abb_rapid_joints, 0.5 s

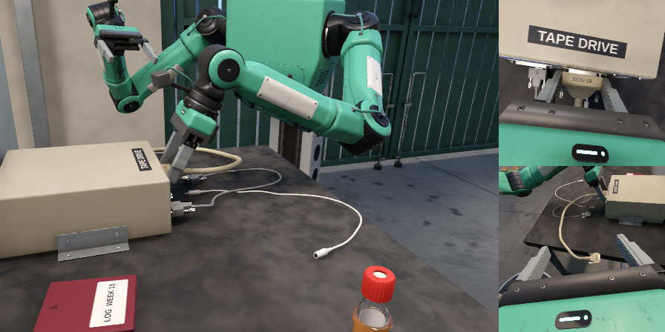R joints 30 43 -2 125 -87 81 -23, 512 -210 223, 34 82 -46, 93 -35 7, 110. L joints 60 20 -42 78 -127 87 -3, 768 114 71, 36 -30 -88, -64 -77 0, 63. Torso joints 530. Camera 1327 588 351, -82 -45 -35, -49 87 4
T_ROB_R: MoveAbsJ [29.6,42.6,-1.5,125.4,-86.8,80.7,-22.7], vmax, fine, tool0;
T_ROB_R: g_MoveTo 110.0;
T_ROB_L: MoveAbsJ [60.2,19.7,-42.3,77.9,-127.4,86.8,-2.5], vmax, fine, tool0;
T_ROB_L: g_MoveTo 63.1;
Set_torso [530.0];

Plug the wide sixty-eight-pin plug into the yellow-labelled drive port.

T_ROB_R: MoveAbsJ [29.6,42.6,-1.5,125.3,-86.7,80.7,-22.8], vmax, fine, tool0;
T_ROB_L: MoveAbsJ [60.3,19.6,-42.3,77.7,-127.3,86.8,-2.6], vmax, fine, tool0;
T_ROB_L: g_MoveTo 82.5;
